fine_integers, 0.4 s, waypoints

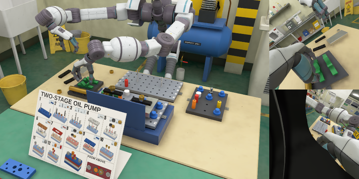R 671 -461 155, -15 0 -99, 4 100 0, 74, tips 22 11 154, 34 105 155, 9 105 155. L 876 -240 78, 0 1 -100, 6 100 1, 61, tips 21 -17 153, 34 -98 155, 9 -99 154. Base. Camera 2013 505 877, -78 -29 -55, -35 94 -1
67065,-46107,15507,-658,-29902,7,7382,2167,1086,15353,3361,10512,15464,887,10506,15450,87578,-23962,7771,989,31383,90,6057,2112,-1744,15322,3384,-9820,15457,929,-9861,15449,0,0,0

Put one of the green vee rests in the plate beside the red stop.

67067,-46146,15509,-660,-29905,2,7398,2163,1041,15351,3359,10557,15464,885,10529,15453,87647,-23988,5433,989,31387,-47,6097,2126,-1795,15321,3382,-9838,15459,926,-9864,15445,6,9,-4
